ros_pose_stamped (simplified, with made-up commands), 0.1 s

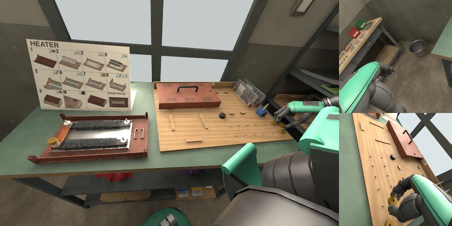R 116 -700 82, 0 0 -100, 95 32 0, 17, tips 15 30 124, 23 63 125, 6 61 125, -10 42 57, -22 41 52. L 375 420 169, -1 1 -100, -85 -52 0, 96, tips 15 12 123, 21 -106 124, 4 -106 125, -13 -107 122, -28 -104 102. Base. Head -35 37. Camera 137 -55 448, 55 -46 -70, -57 -82 9
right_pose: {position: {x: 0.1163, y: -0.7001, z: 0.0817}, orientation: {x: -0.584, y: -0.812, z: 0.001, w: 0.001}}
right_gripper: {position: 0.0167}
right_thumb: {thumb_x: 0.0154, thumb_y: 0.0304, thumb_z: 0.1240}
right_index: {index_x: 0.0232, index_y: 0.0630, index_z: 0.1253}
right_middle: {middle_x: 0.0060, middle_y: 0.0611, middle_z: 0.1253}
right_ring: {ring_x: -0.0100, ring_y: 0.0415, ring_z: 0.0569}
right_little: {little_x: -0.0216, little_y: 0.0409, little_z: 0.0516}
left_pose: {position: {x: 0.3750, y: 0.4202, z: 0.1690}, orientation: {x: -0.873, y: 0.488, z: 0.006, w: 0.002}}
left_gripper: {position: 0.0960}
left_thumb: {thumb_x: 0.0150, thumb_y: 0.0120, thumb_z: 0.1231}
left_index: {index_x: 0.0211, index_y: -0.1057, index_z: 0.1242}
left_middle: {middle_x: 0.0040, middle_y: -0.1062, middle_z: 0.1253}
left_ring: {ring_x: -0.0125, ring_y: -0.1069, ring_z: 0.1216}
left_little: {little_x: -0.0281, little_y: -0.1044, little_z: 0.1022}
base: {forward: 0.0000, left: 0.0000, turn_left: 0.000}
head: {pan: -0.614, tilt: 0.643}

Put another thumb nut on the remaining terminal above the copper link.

right_pose: {position: {x: 0.1185, y: -0.6969, z: 0.0841}, orientation: {x: -0.584, y: -0.812, z: 0.003, w: 0.001}}
right_gripper: {position: 0.0023}
right_thumb: {thumb_x: 0.0164, thumb_y: 0.0424, thumb_z: 0.1209}
right_index: {index_x: 0.0223, index_y: 0.0564, index_z: 0.1235}
right_middle: {middle_x: 0.0058, middle_y: 0.0549, middle_z: 0.1229}
right_ring: {ring_x: -0.0100, ring_y: 0.0425, ring_z: 0.0559}
right_little: {little_x: -0.0216, little_y: 0.0419, little_z: 0.0506}
left_pose: {position: {x: 0.3771, y: 0.4234, z: 0.1665}, orientation: {x: -0.873, y: 0.488, z: 0.006, w: -0.001}}
base: {forward: 0.0141, left: 0.0240, turn_left: -0.001}
